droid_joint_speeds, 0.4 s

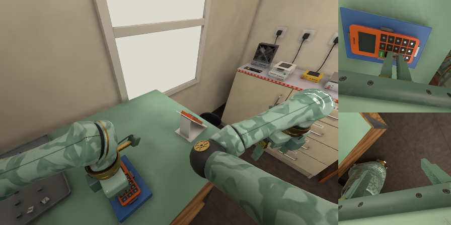R joints 73 -21 67 120 50 149 29, 402 -424 47, 0 0 -100, 2 -100 0, 110. L joints 77 27 -70 125 128 -140 -98, 392 85 50, 0 0 -100, -89 -45 0, 10. Torso joints 218. Base. Camera 204 -18 461, 75 -17 -63, -21 -98 0

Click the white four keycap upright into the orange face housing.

[0.00, 0.00, 0.00, 0.00, 0.00, 0.00, 0.00, 0.00, 0.00, 0.00, 0.00, 0.00, 0.00, 0.00, 0.00, 0.77, 0.000, 0.000, 0.000, 0.000]
